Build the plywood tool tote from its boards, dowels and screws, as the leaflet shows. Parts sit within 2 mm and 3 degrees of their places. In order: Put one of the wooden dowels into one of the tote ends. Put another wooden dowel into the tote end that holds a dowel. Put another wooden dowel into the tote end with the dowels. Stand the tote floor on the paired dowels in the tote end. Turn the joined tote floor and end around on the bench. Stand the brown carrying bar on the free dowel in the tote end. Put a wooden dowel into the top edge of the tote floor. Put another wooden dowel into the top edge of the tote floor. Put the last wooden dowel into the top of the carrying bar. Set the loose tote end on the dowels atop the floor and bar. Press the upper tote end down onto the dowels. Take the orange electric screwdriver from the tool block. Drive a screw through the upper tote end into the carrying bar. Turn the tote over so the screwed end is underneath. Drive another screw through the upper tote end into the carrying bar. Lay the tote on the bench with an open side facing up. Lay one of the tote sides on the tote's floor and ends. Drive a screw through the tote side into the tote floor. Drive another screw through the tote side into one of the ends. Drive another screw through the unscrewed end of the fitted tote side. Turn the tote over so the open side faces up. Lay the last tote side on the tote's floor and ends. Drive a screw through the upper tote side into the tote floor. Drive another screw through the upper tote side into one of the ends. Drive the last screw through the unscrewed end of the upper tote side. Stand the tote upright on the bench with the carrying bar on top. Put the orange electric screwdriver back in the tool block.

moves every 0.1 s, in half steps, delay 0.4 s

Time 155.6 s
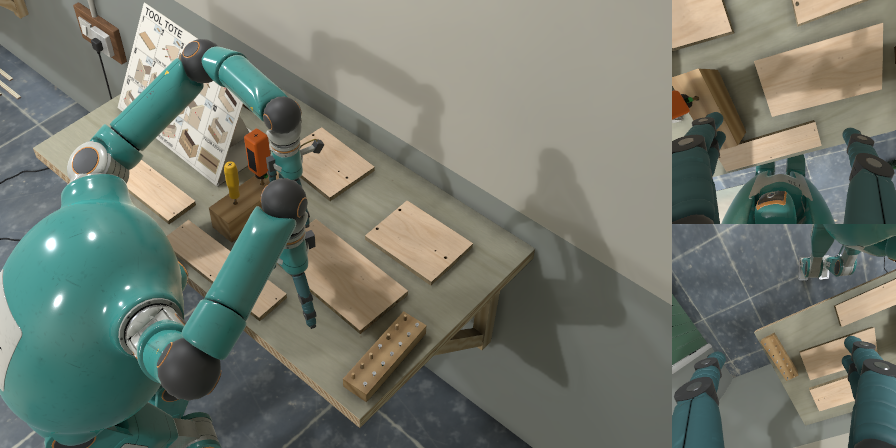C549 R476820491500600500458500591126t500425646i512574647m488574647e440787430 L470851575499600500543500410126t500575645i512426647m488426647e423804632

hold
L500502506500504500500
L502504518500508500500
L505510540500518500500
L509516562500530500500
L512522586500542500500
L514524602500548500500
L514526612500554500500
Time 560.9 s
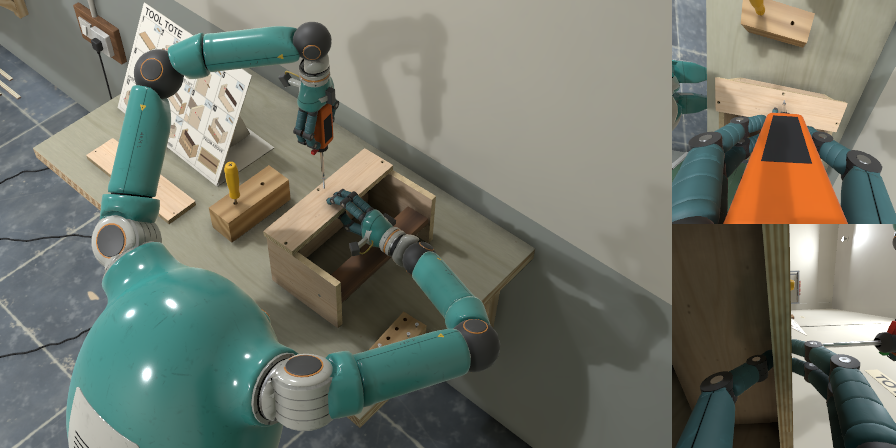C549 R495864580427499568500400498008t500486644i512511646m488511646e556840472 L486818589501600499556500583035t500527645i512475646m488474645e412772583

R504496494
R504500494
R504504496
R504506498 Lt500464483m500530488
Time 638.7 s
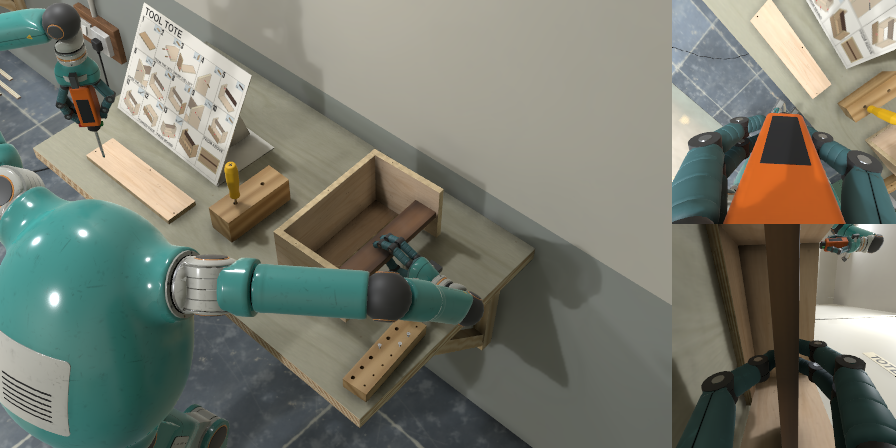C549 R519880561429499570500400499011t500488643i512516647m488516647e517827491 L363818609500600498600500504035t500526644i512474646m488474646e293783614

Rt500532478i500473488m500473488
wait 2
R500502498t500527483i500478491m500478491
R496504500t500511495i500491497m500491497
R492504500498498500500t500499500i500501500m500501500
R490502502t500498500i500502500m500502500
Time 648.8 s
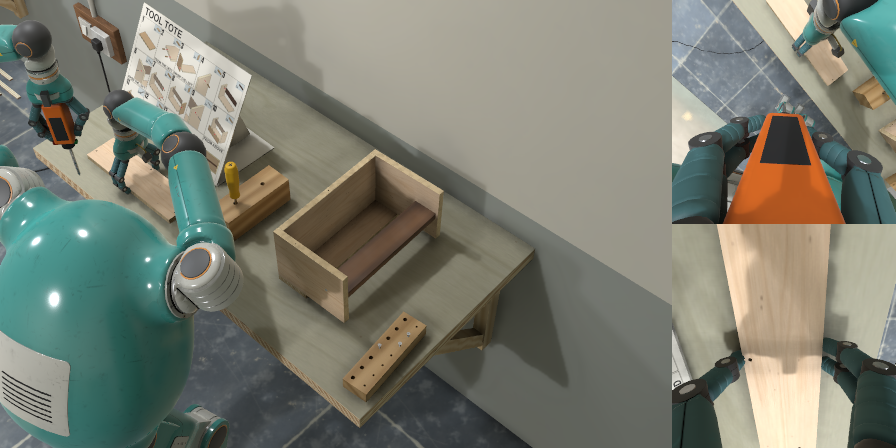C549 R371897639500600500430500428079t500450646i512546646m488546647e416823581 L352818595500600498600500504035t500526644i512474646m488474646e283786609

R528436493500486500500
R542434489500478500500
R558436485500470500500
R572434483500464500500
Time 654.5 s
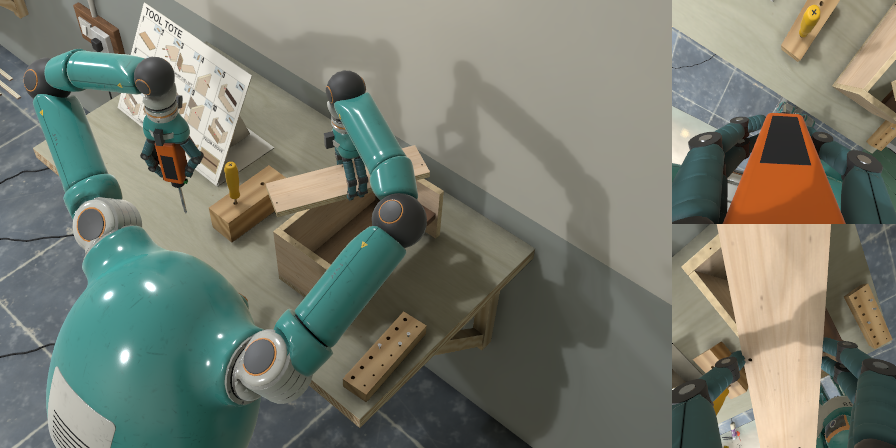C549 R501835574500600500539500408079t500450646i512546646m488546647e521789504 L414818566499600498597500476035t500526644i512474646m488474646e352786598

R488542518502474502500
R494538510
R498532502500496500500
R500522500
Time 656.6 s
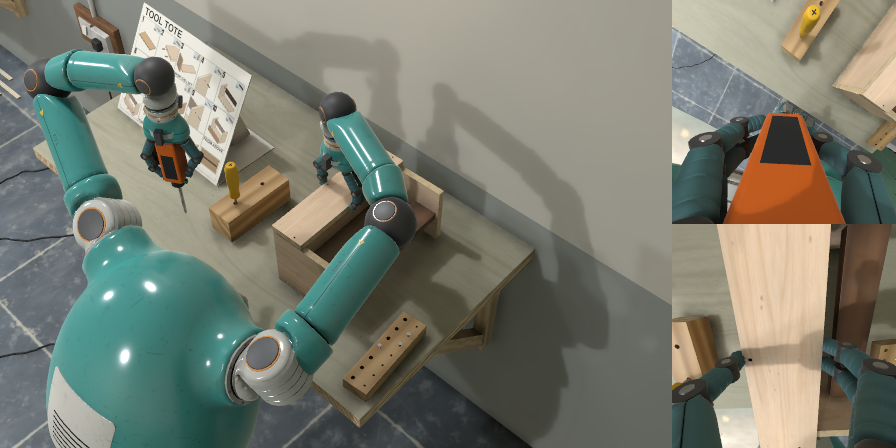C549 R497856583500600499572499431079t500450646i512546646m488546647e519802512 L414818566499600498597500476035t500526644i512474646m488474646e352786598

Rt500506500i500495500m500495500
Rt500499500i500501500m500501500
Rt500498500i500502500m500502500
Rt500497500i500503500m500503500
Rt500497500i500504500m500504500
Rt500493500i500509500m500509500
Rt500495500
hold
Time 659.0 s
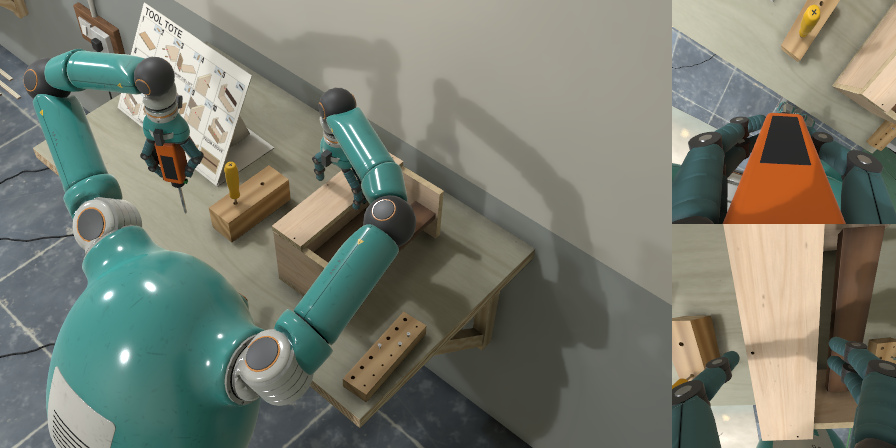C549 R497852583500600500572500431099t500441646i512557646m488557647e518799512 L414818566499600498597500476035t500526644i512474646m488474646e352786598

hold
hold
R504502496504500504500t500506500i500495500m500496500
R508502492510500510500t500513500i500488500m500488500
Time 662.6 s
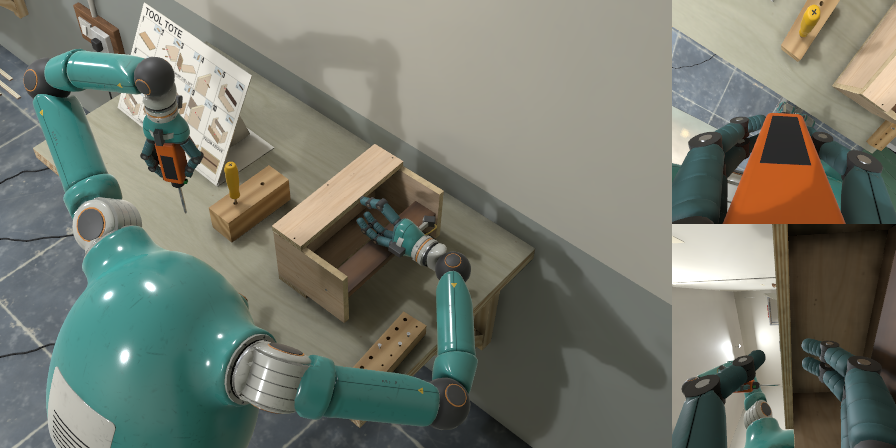C549 R509860571427500569500600500040t500471645i512528646m488528647e542864458 L414818566499600498597500476035t500526644i512474646m488474646e352786597

R474500523
R482498516
R488500510
hold
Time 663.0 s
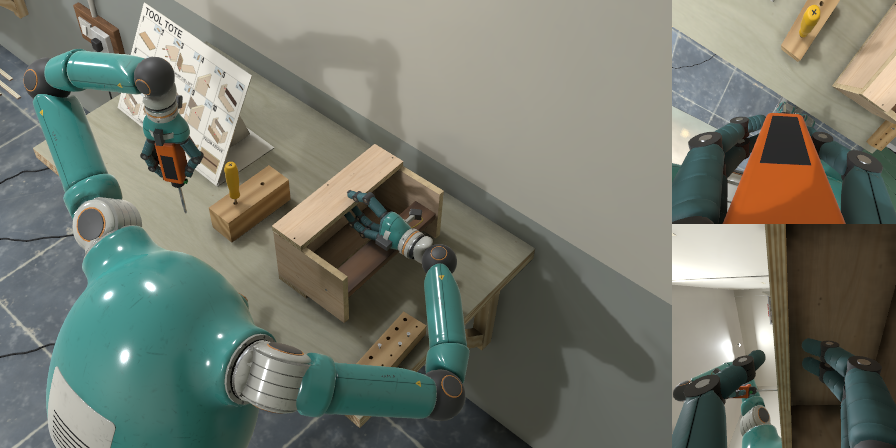C549 R502861577427500568500600500040t500471645i512528646m488528647e540866464 L414818566499600498597500476035t500526644i512474646m488474646e352786598

hold
hold
Rt500505500i500495500m500495500
hold
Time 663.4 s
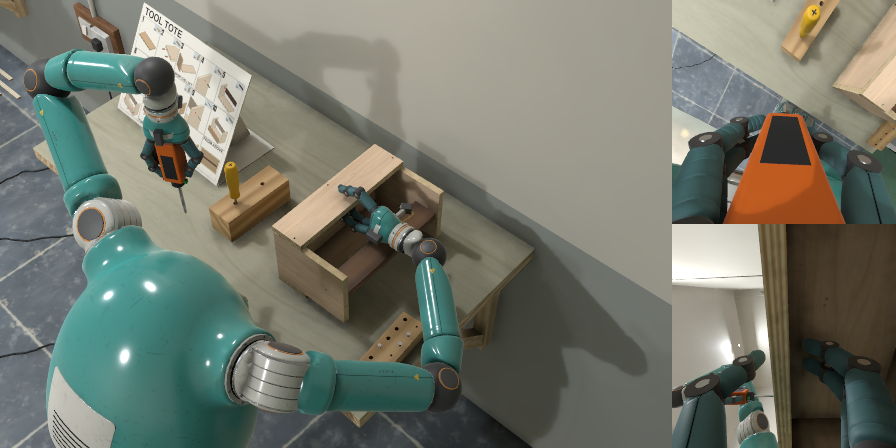C549 R499861581427500568500600500040t500471645i512528646m488528647e540866467 L414818566499600498597500476035t500526644i512474646m488474646e352786598

Rt500505500m500495500
Rt500505500i500495500m500495500
Rt500505500m500495500
Rt500505500i500496500m500495500
Rt500505500i500495500m500495500
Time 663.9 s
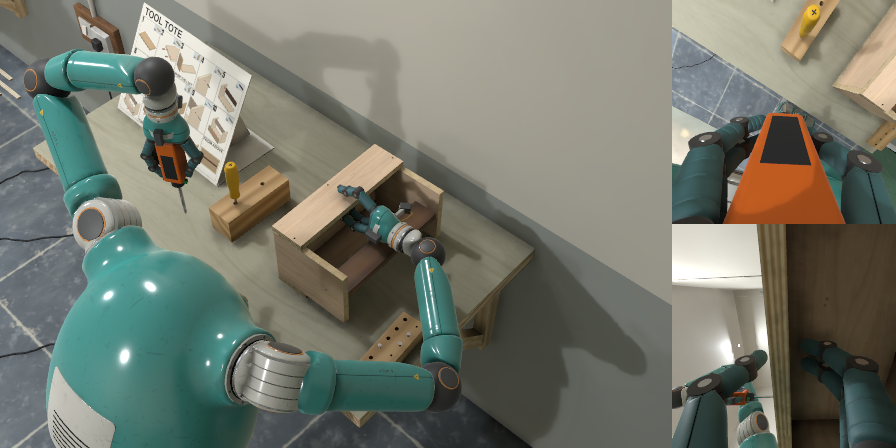C549 R499861581427500568500600500032t500475645i512524646m488524647e540866467 L414818566499600498597500476035t500526644i512474646m488474646e352786597

Rt500505500m500495500
Rt500505500i500495500m500495500
Rt500499500i500495500m500495500
Rt500499500i500495500m500495500
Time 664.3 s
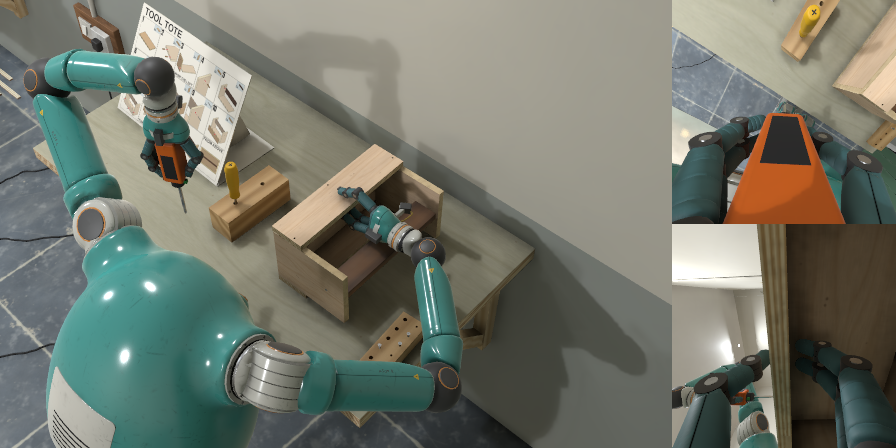C549 R499861580427500568500600500021t500481645i512519646m488519647e540866467 L414818566499600498597500476035t500526644i512474646m488474646e352786597

Ri500495500m500495500
Ri500495500m500499500
Rt500507497i500496498m500495498
Rt500521490i500486493m500485493
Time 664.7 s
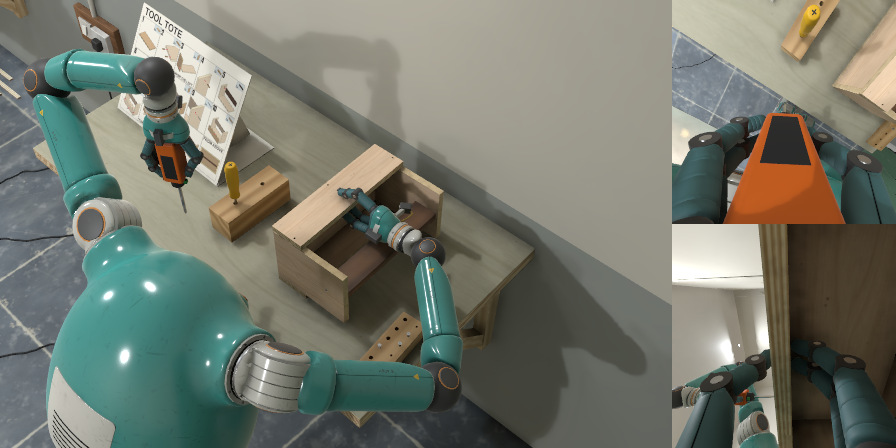C549 R499861580427500568500600501014t500482646i512514646m488513647e540866467 L414818566499600498597500476035t500526644i512474646m488474646e352786597

Rt500533482i500477487m500475487
Rt500534479i500474485m500473485
Rm500473485
Ri500474486
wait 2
R502494498498500502500
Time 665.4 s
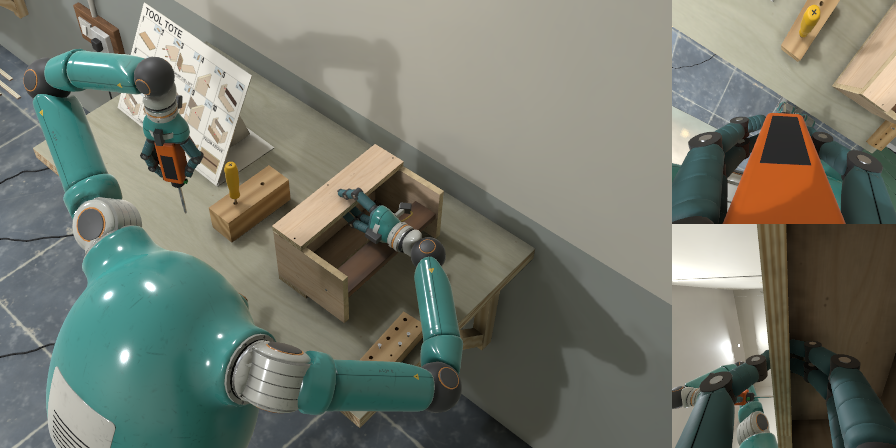C549 R499861580427500568500600500008t500485644i512511646m488510646e540866467 L414818566499600498597500476035t500526644i512474646m488474646e352786597

R504484498
R506468496496500504500
R508452492492500508500
R510438488482500516500
R512428488475500525500
R514424488465500531500e526434489
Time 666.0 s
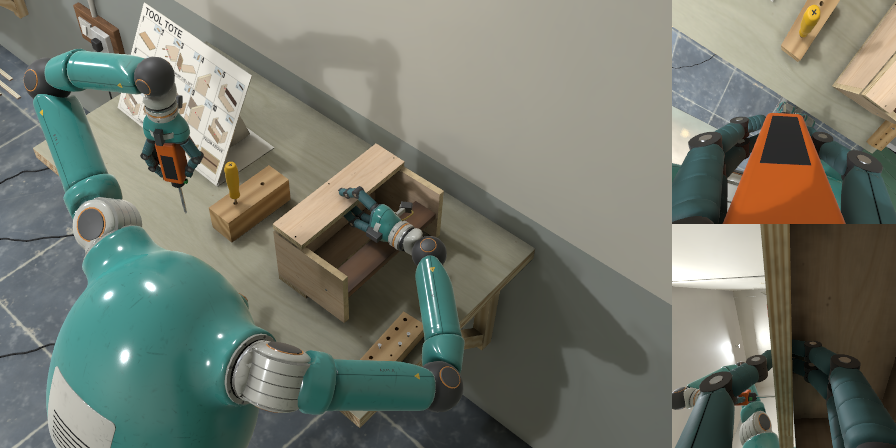C549 R499858580427500568499600498008t500485644i512511646m488511646e541863466 L414818566499600498597500476035t500526644i512474646m488474646e352786598

R514426486457498539500e524428488
R512434488453498545500
R508446490449500547500
R506466494447500547500
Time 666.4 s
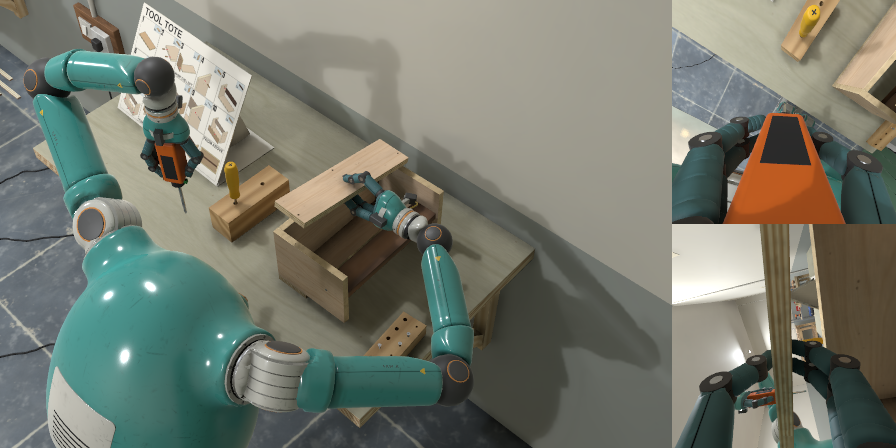C549 R502843578427500569482596480008t500485644i512511646m488511646e546852464 L414818566499600498597500476035t500526644i512474646m488474646e352786598

R502480498447498547500t500532481i500473485m500472484
R500490500447498547500
R500494500447500547500
R500496498447500547500
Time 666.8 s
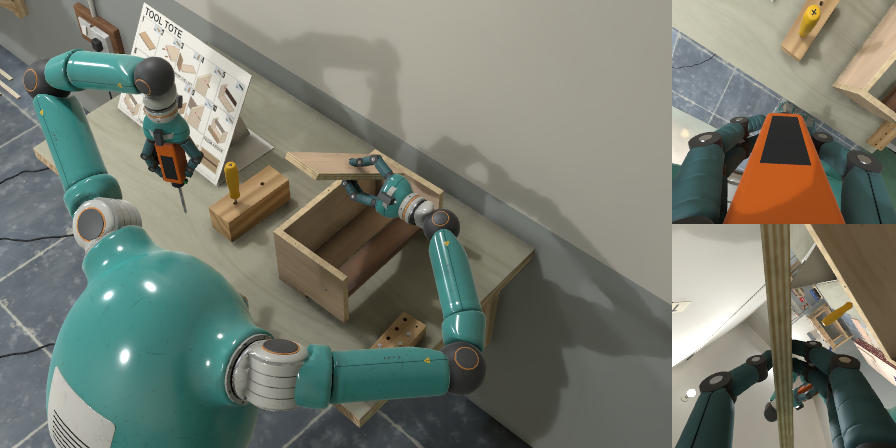C549 R504831576427500569452571449008t500485644i512511646m488511646e549840462 L414818566499600498597500476035t500526644i512474646m488474646e352786597

R500498498447498549500
R500498500447498549500
R498500500447500547500
R498500500447500545500e502468498
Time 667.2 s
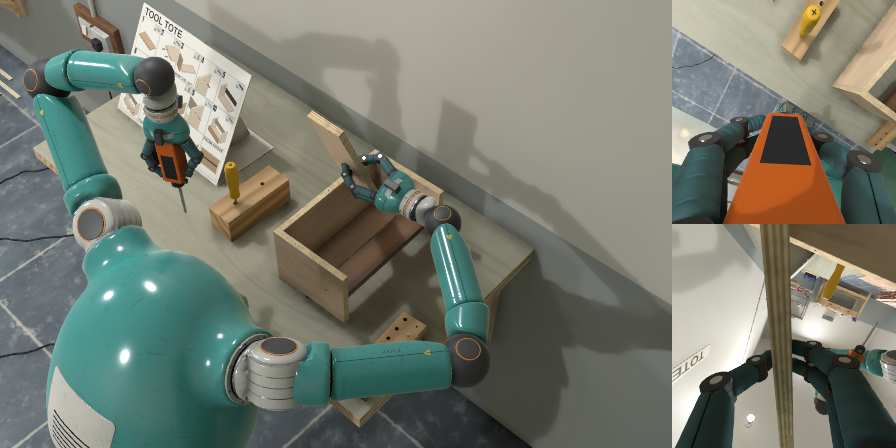C549 R504830576427500569434525429008t500485644i512511646m488511646e550834461 L414818566499600498597500476035t500526644i512474646m488474646e352786598

R500502500447500547500
R500502500447500549500
R500504500449498547500
R498514502447498547500
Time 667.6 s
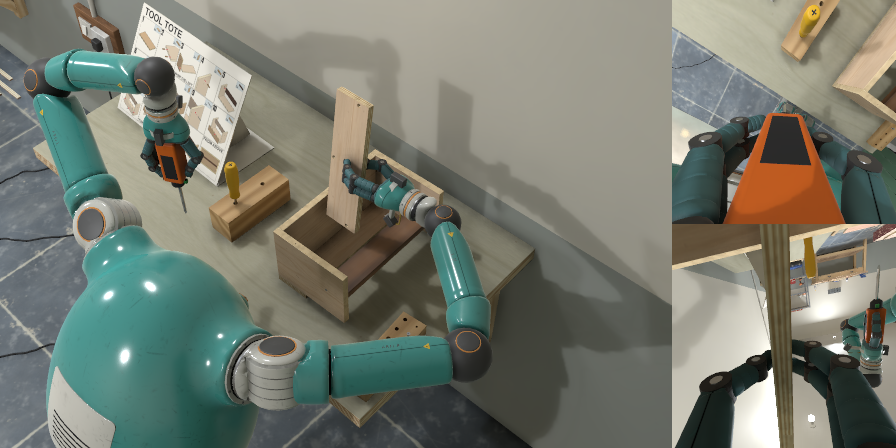C549 R504830576427500568434473430008t500485644i512511646m488510646e550828461 L414818566499600498597500476035t500526644i512474646m488474646e352786598

R494526504447500547500
R490544508447500547500
R486558512449500547500e496508522
R484568514453500541500
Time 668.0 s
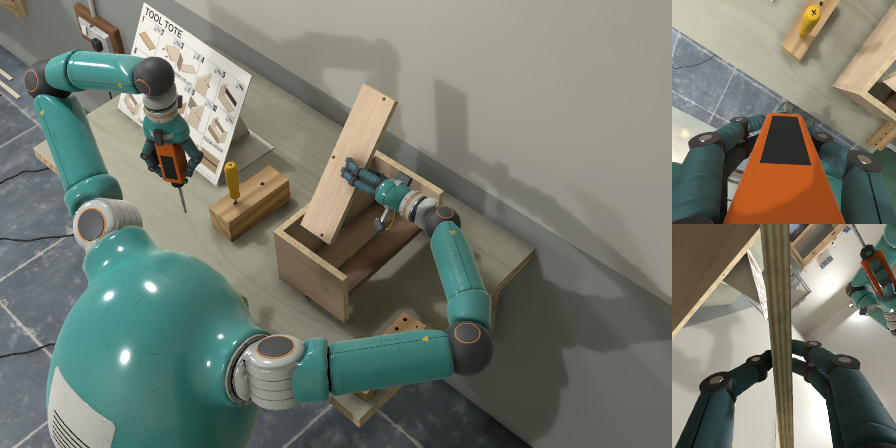C549 R504832576427500568453427450008t500485644i512511646m488510646e550825462 L414818566499600498597500476035t500526644i512474646m488474646e352787598

R484568514461498535500
R486564512471500527500
R488556510480500518500
R490546508488500510500
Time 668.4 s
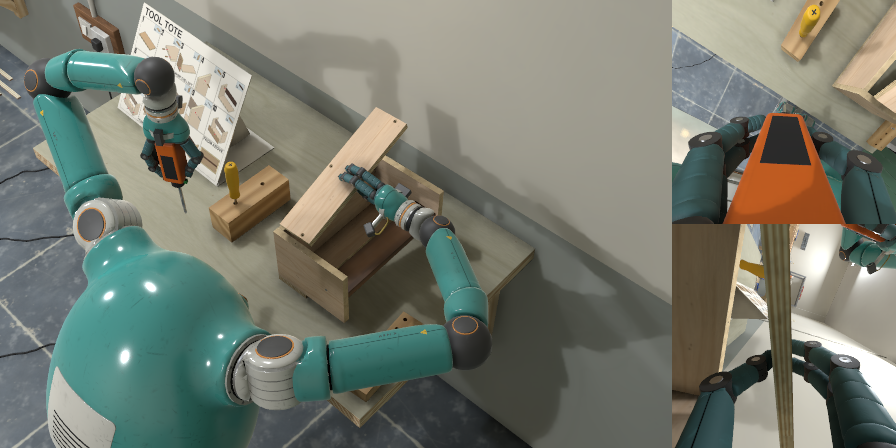C549 R502843578427500569483403482008t500485644i512511646m488510646e549826466 L414818566499600498597500476035t500526644i512474646m488474646e352786598

R492538506492500506500
R496526502
R498520500
R500512500500500500500
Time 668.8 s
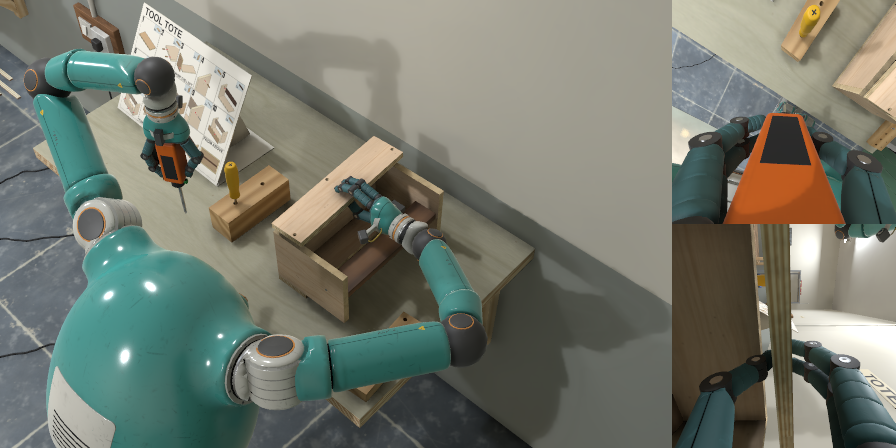C549 R499856581427500568499400499008t500485644i512511646m488510646e548833470 L414818566499600498597500476035t500526644i512474646m488474646e352786598

R500512500
Rt500531482i500472484m500471483
hold
hold
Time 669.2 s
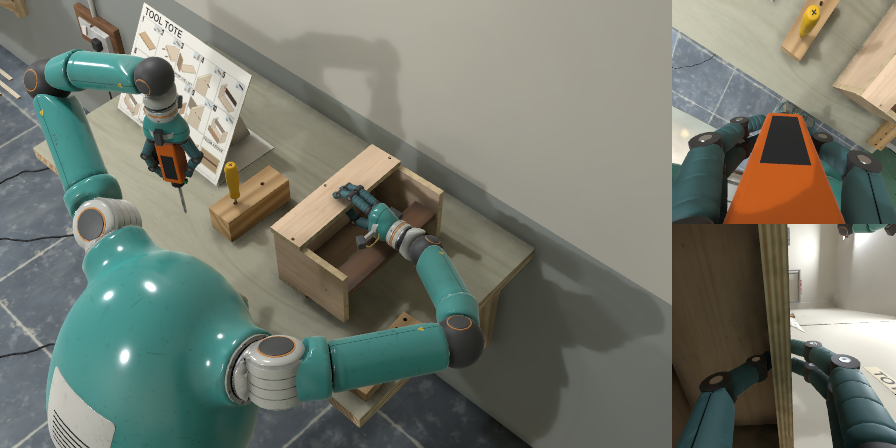C549 R498860581427500568500400500008t500486644i512511646m488511646e548835471 L414818565499600498597500476035t500526644i512474646m488474646e352786597

L512500496500498500500
L526504487500496500500
L549510475500494500500
L569514465500492500500
L591520454500488500500e598456504
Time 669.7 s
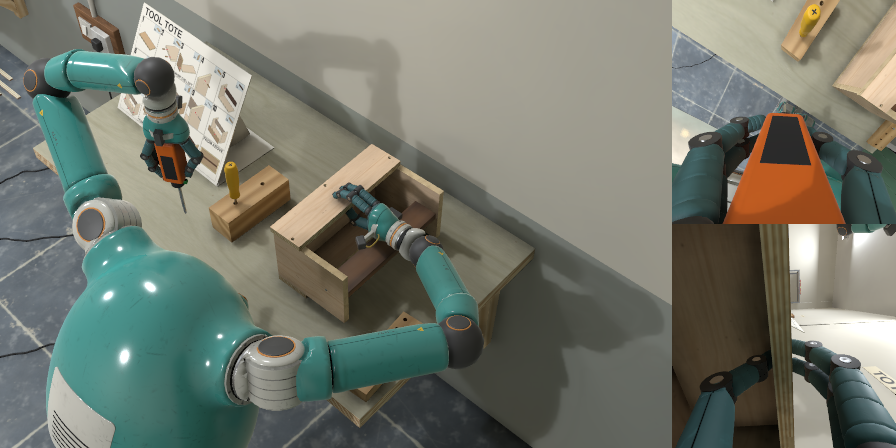C549 R498860581427499568500400499008t500486644i512511646m488511646e548836472 L414818565499600498597500476035t500526644i512474646m488474646e353786598

L603524448500486500500e614454496
L607524444500486500500e620456485
L609524444500484498500e622464477
L609524446500484498500e617474472
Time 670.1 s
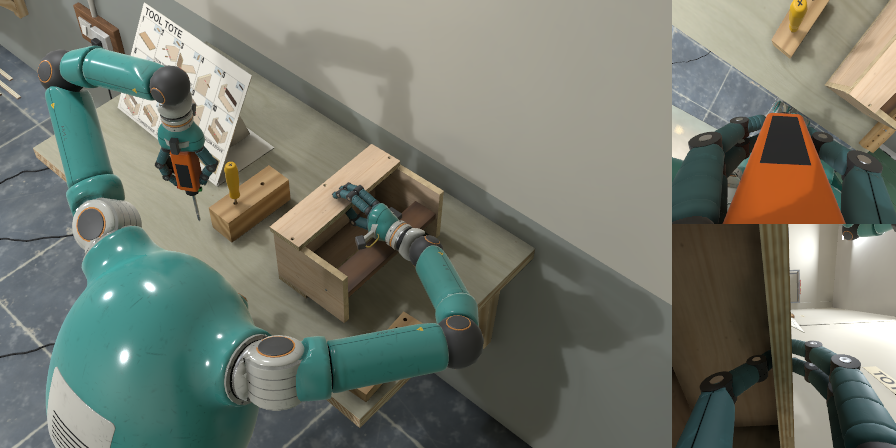C549 R498860581427499568500400499008t500486644i512511646m488511646e548836472 L426821559499600498598501481035t500526644i512474646m488474646e368779599

L607524446498486498500e615482464
L609526444498486498500e611488456
L609524444500484498500e609492448
L609524444500484498500e605500442
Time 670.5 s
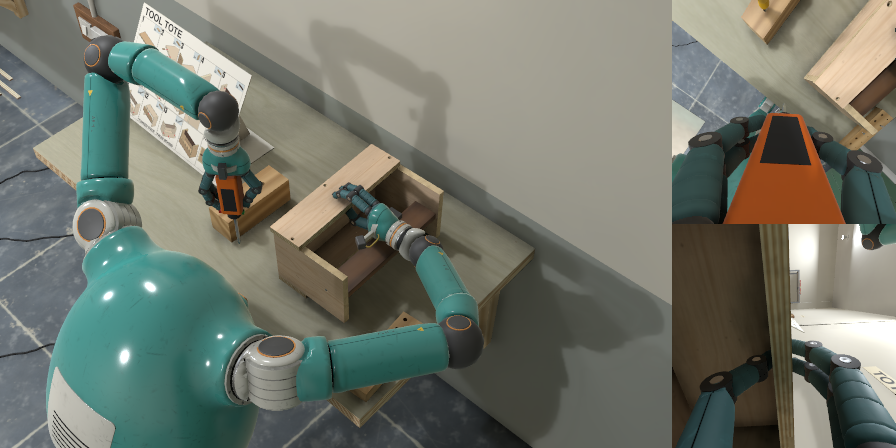C549 R498860581427499568500400499008t500486644i512511646m488511646e548835472 L449827547499600499600501492035t500526644i512474646m488474646e395771594

L609524446500486498500e599506438
L609524446500486498500e595514432
L609522446500486498500e589520428
L609524446500484498500e586528422
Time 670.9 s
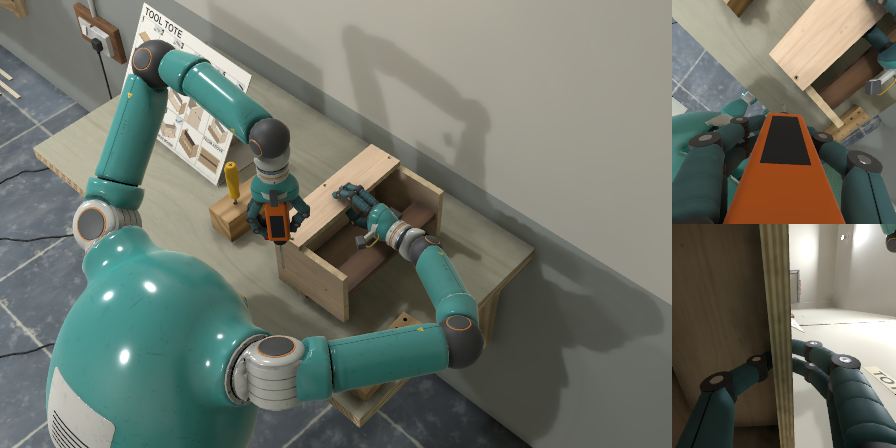C549 R498860581427499568500400499008t500486644i512511646m488511646e548835472 L472833535499600498600501503035t500526644i512474646m488474646e419769583

L609524446500484498500e578534418
L605524446498486498500
Rt500530483i500471483 L599526450500488498500
L579530462500490498500
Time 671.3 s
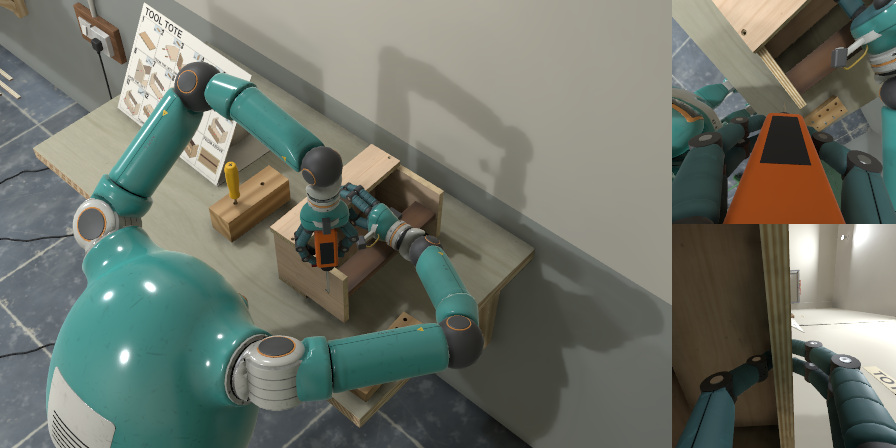C549 R498860581427499568500400499008t500486644i512511646m488511646e548835472 L495839522499600499599501514035t500526644i512474646m488474646e439774567

L559536473500492498500
L534534487
L516532494500498498500
L506524500
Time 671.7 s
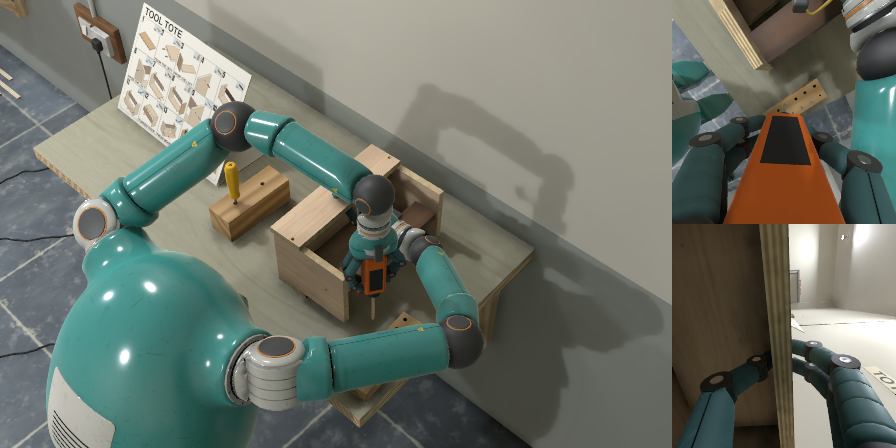C549 R498860581427499568500400499008t500486644i512511646m488511646e548836472 L516845511499600499597501524035t500526644i512474646m488474646e454785549

L502514502
L500504502
hold
hold
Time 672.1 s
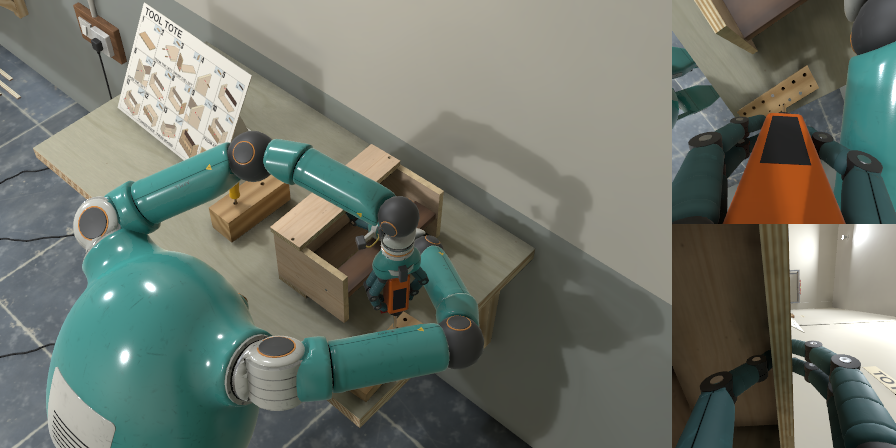C549 R498860581427499568500400499008t500486644i512511646m488511646e548835472 L523853508499600499596501527035t500526644i512474646m488474646e457790544

hold
hold
hold
hold
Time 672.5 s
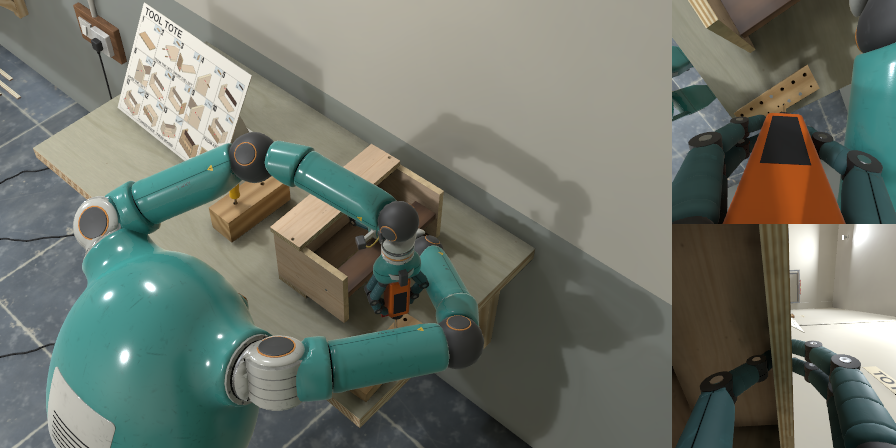C549 R498860581427499568500400499008t500486644i512511646m488511646e548835472 L523855508500600499596500527035t500526644i512474646m488474646e457791545

L500498502
hold
Li500528490
Rt500529484m500470482
hold
L500500502
L504504502
L504504502
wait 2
L502500502
L504502502
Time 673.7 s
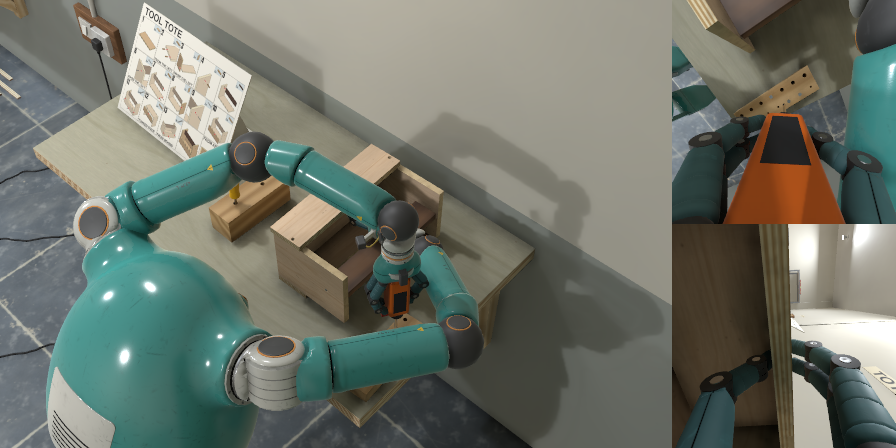C549 R498860581427499568500400499008t500486644i512511646m488511646e548835472 L523855508500600499596500527035t500526644i512474646m488474646e458791545

L502502502
hold
hold
hold
L502496500
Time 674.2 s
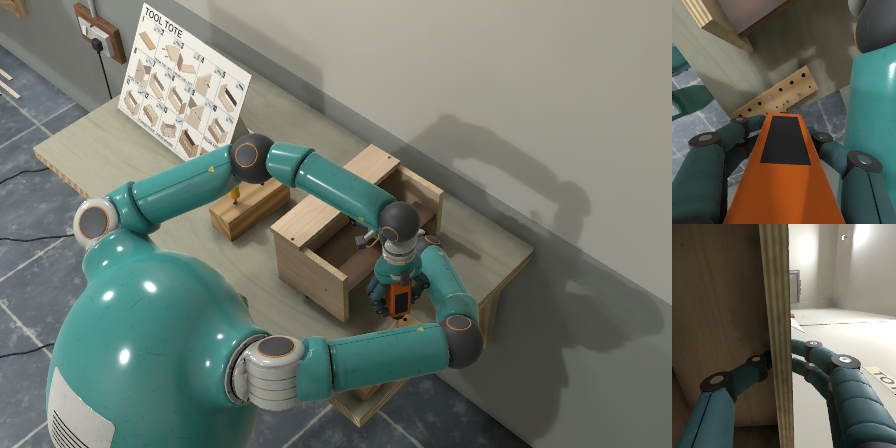C549 R498860581427499568500400499008t500486644i512511646m488511646e548835472 L523856508500600499596500527035t500526644i512474646m488474646e458791545

L500490502
L500478502
L498468504
L494452514500496500500
L489438528500492500500
L479424544500488500500
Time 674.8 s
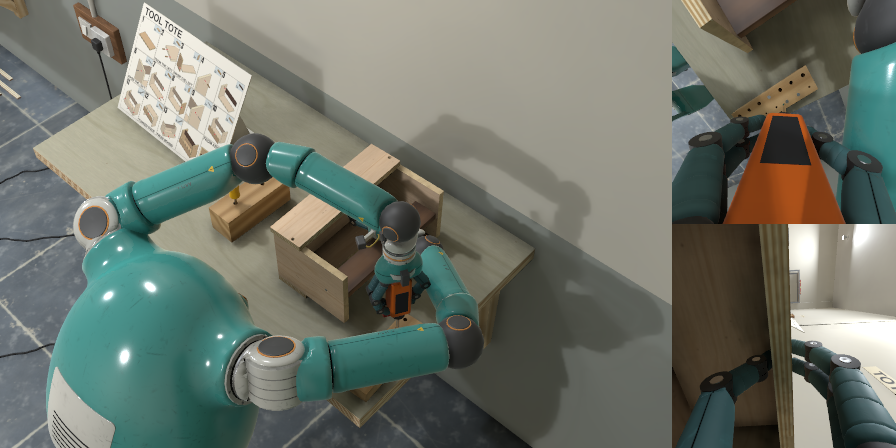C549 R498860581427499568500400499008t500486644i512511646m488511646e548835472 L523855509500600499596500527035t500526644i512474646m488474646e458791545

L471418557498486500500
L467410567498484500500
L468408573500482502500
L466408575500482502500
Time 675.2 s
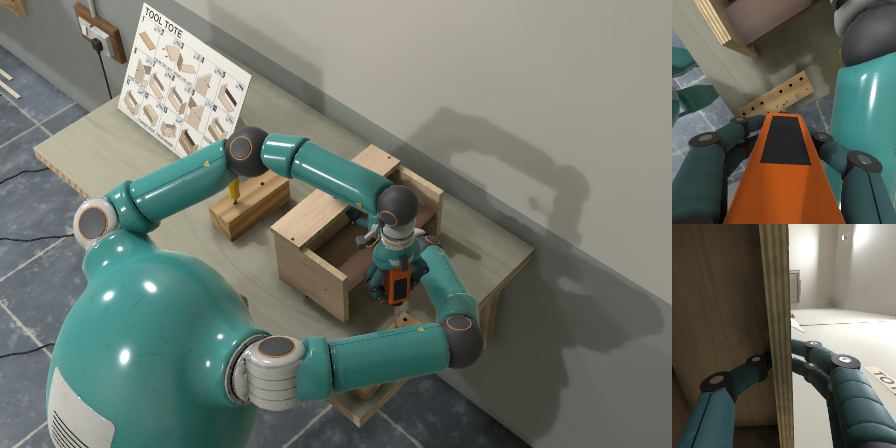C549 R498860581427499568500400499008t500486644i512511646m488511646e548835472 L522844513500600499595500531035t500526644i512474646m488474646e454784548

L464414577500480500500
L462422585500478500500
L460432591500478500500e453468535
L456440595500476500500
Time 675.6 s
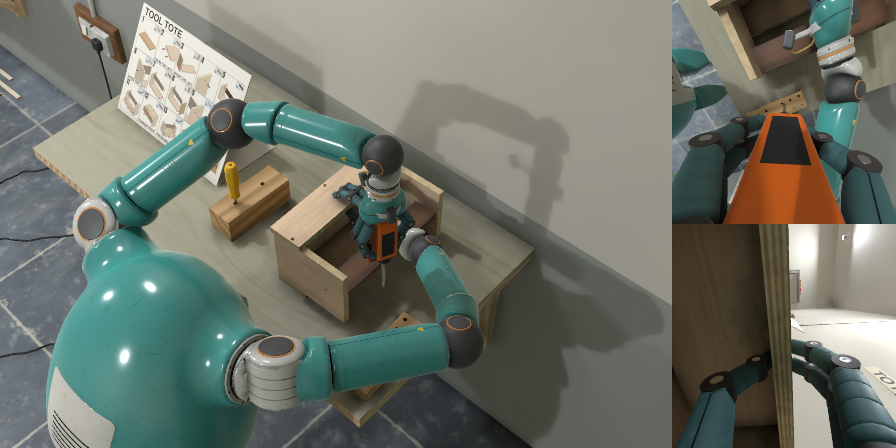C549 R498860581427499568500400499008t500486644i512511646m488511646e548835472 L515825527500600498591501542035t500526644i512474646m488474646e445775557

L454446597500476500500
L452462603500474502500
L454478605500474502500
L452496607502474500500
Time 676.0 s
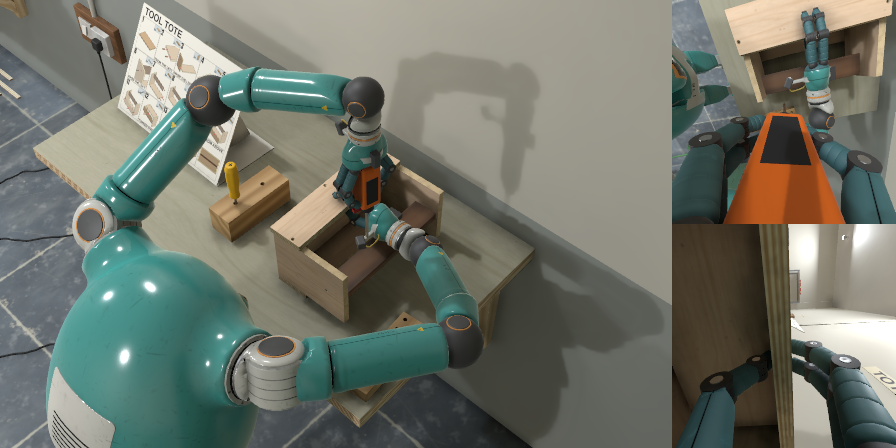C549 R498860581427499568500400499008t500486644i512511646m488511646e548835472 L507809546501600498583500556035t500526644i512474646m488474646e434768566

L452510603502474500500
Ri500470482m500469481 L458520595500476500500
L466526577500480500500
L477532552500488500500
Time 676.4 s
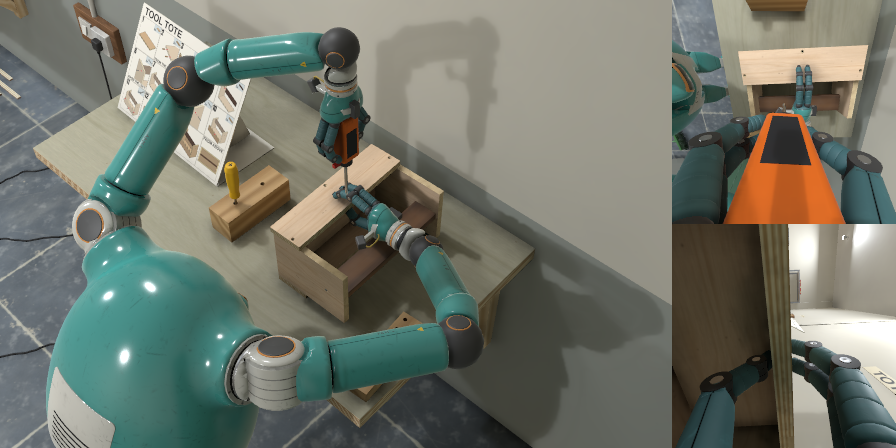C549 R498860581427499568500400499008t500486644i512511646m488511646e548835472 L497802568501600498570501571035t500526644i512474646m488474646e424768577

L487534530500494500500e478508520
L496534512500496502500e488506510
L500530502e494504506
L502522500
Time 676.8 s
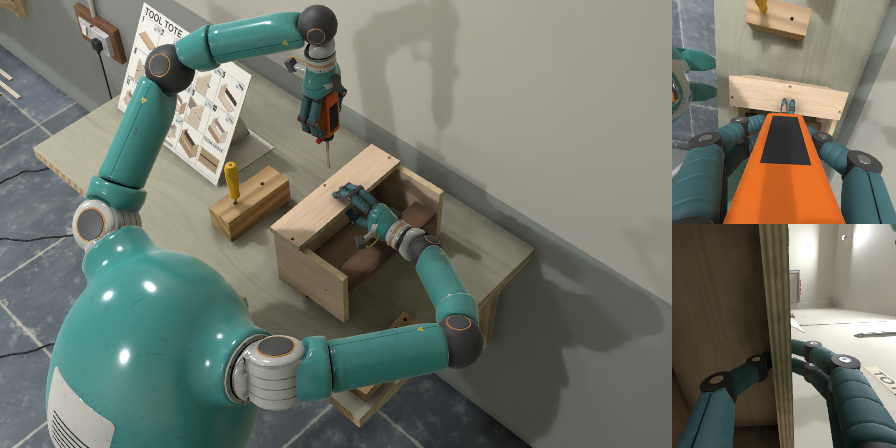C549 R498860581427499568500400500008t500486644i512511646m488511646e548835472 L488807586502600499558500582035t500526644i512474646m488474646e415770586

L500510500
L500504500
hold
hold
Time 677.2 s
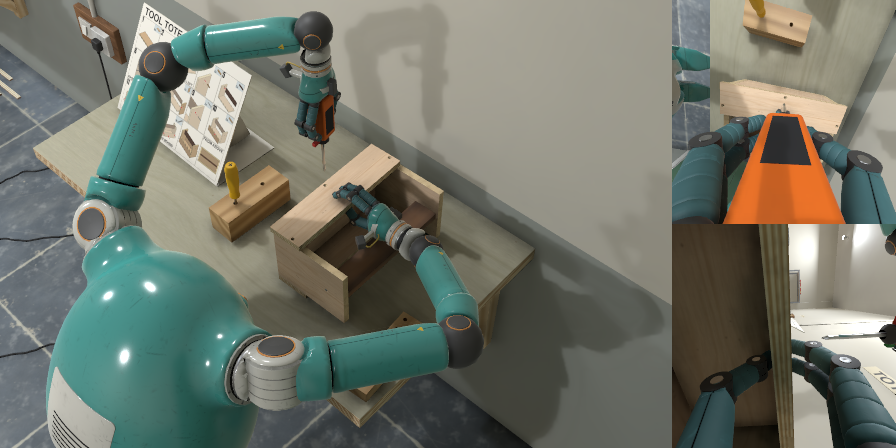C549 R498860581427499568500400499008t500486644i512511646m488511646e548835472 L487814589501600499556501583035t500526644i512474646m488474646e413772588

hold
hold
R502510500
R502508500
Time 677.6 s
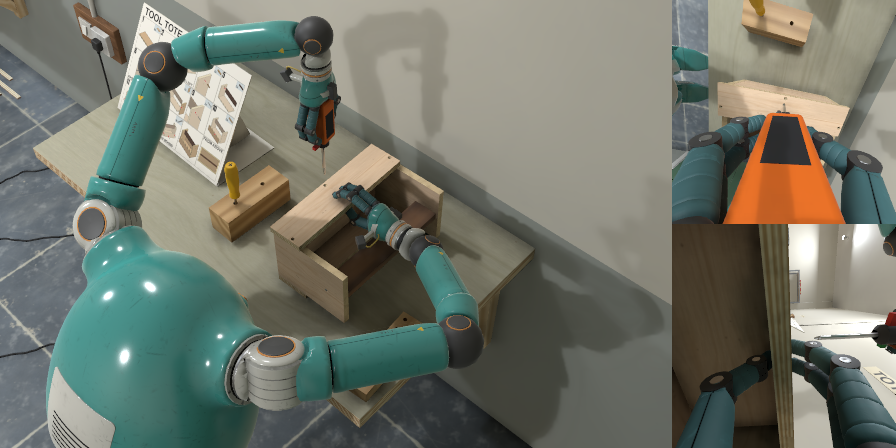C549 R498860581427499568500400500008t500486644i512511646m488511646e548835472 L487816589501600499556501583035t500526644i512474646m488474646e413772589

R502504500
R502500498
R504498498
R506496498500502500500
R508498498
R506500498 L500498500
R504504498
R502506498
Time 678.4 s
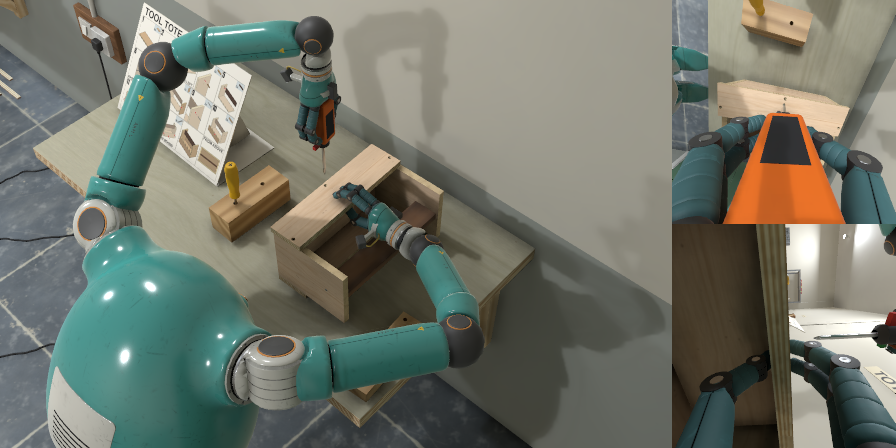C549 R499860581427500568500400500008t500485645i512510646m488510646e548835471 L487816589501600499556501583035t500526644i512474646m488474646e413772589

hold
R500508500
hold
hold
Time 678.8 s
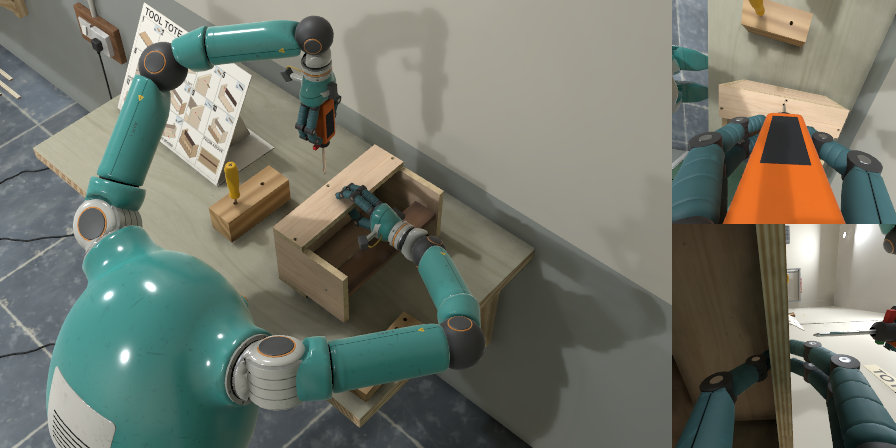C549 R500860581428500569500400500008t500485645i512510646m488510646e548835470 L487815589501600499556501583035t500526644i512474646m488474646e413772589

hold
hold
hold
R500500500500500500500
hold
hold
R500500500
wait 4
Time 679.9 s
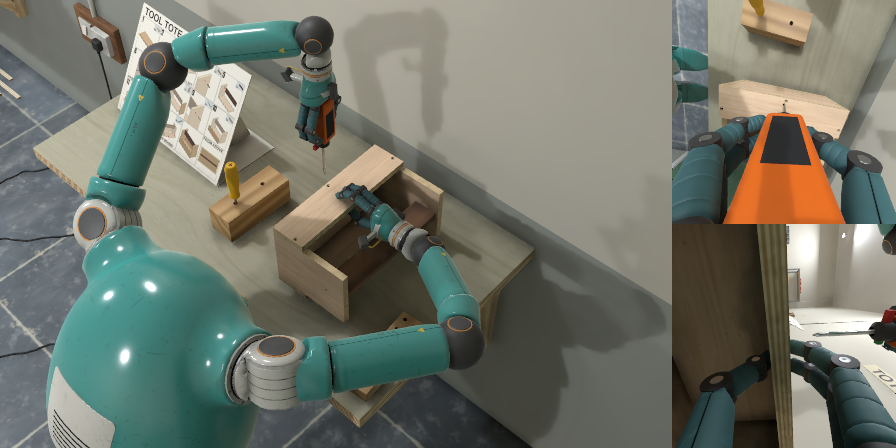C549 R500860581428500569500400500009t500484645i512511646m488511646e548835471 L487815589501600499556501583035t500526644i512474646m488474646e413772589

Rt500522490i500479489m500478489
Rt500507498i500493498m500493498
Rt500499500i500501500m500501500
Rt500498500i500502500m500502500
Rt500497499i500503499m500503499
Rt500496499i500505499m500505499
Rt500492500i500510500m500510500
Rt500495501
Rt500498501i500506501
hold
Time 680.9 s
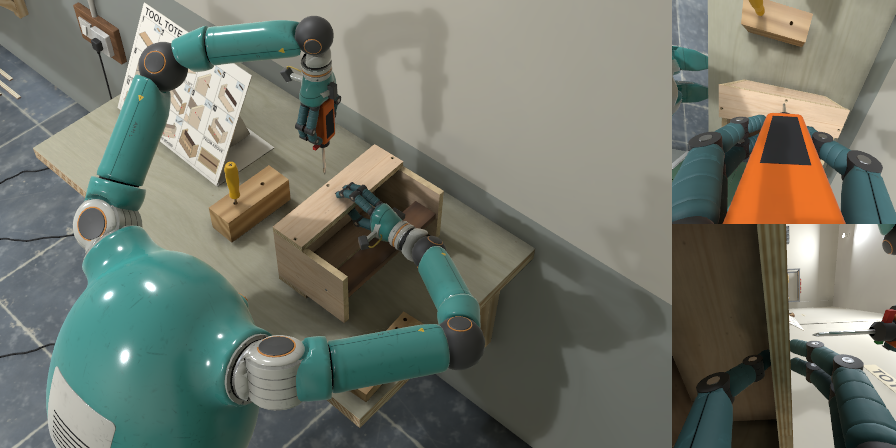C549 R500860581428500569500400500017t500481645i512514646m488514646e548835471 L487816589501600499556501583035t500526644i512474646m488474646e413772589

hold
hold
hold
L504498502
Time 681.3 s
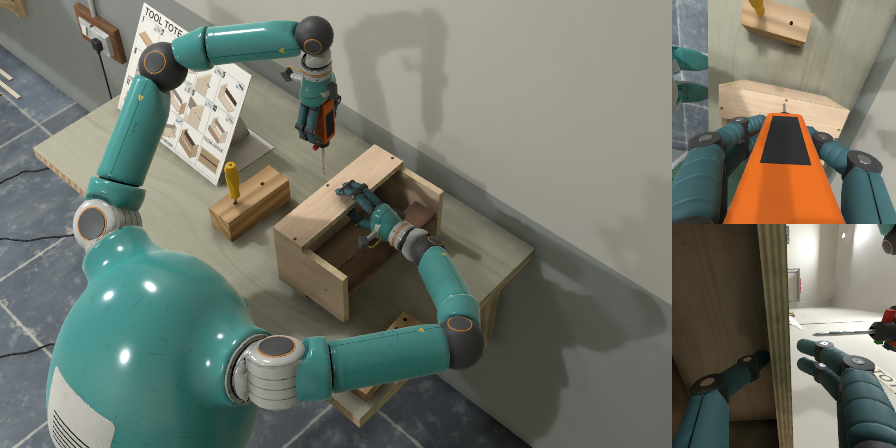C549 R500860581428500569500400500030t500476646i512523646m488523646e548835471 L487816589501600499556501583035t500526644i512474646m488474646e413772589

L508498504
L506500502
L502502500
L500504500
L500504500
L500504500
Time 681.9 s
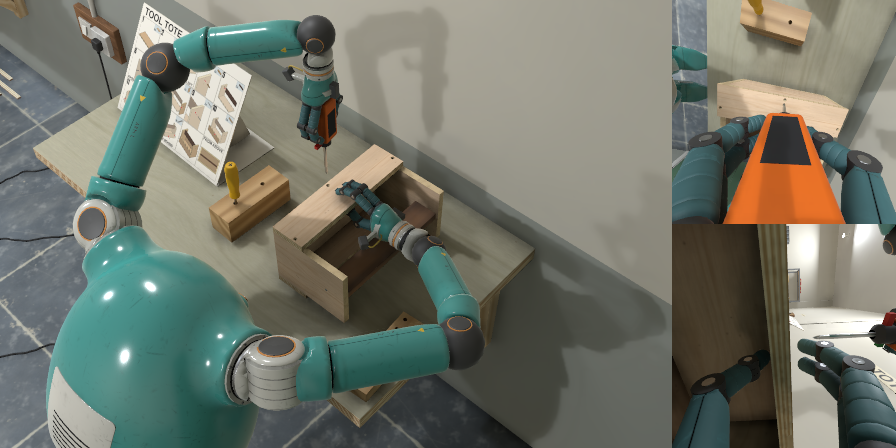C549 R500860581428500569500400500030t500476646i512523646m488523646e548835471 L488816589501600499556501583035t500526644i512474646m488474646e414772588

L498504500
L498504500
L500504500
L500504500
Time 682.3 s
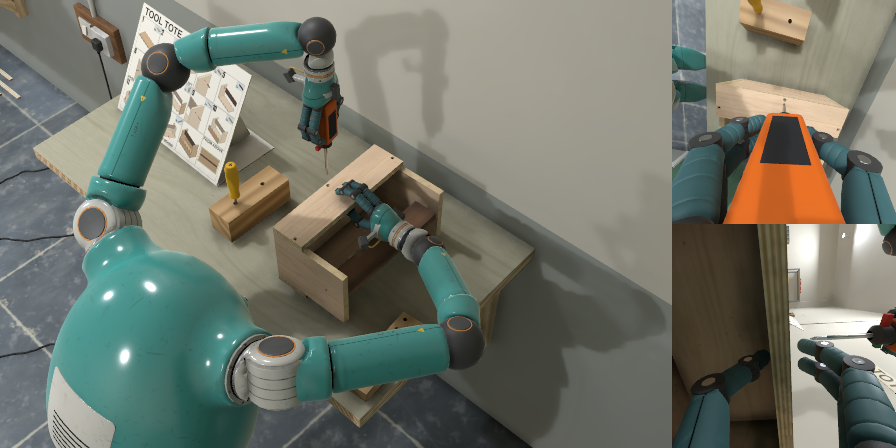C549 R500860581428500569500400500030t500476646i512523646m488523646e548835471 L488817589501600499556501583035t500526644i512474646m488474646e414772589

L500504500
L500502500
L500502500
L500504500
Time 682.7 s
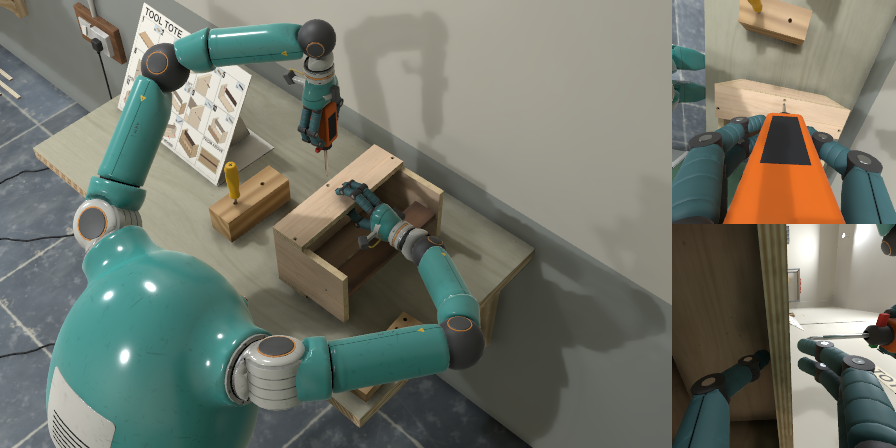C549 R500860581428500569500400500030t500476646i512523646m488523646e548835471 L488818589501600499556501583035t500526644i512474646m488474646e414773589

L500504500
L500504500
L500502500
L500502500
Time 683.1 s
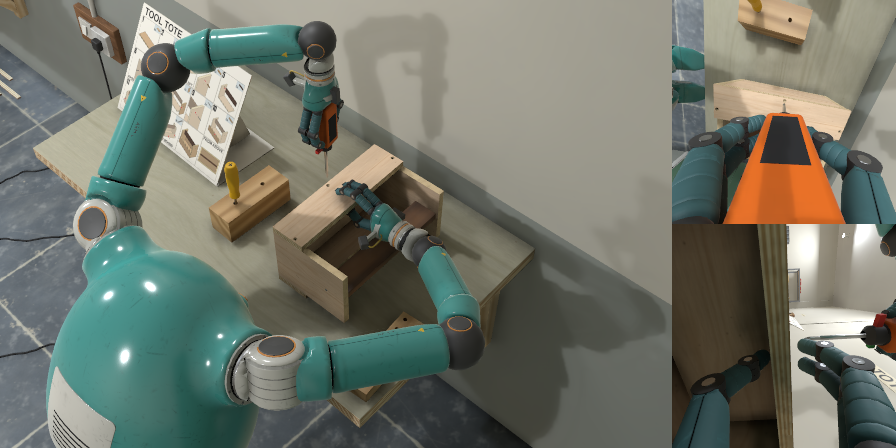C549 R500860581428500569500400500030t500476646i512523646m488523646e548835471 L488819589501600499556501583035t500526644i512474646m488474646e414773590

L500504498
L500504498
L498502500
L498500500
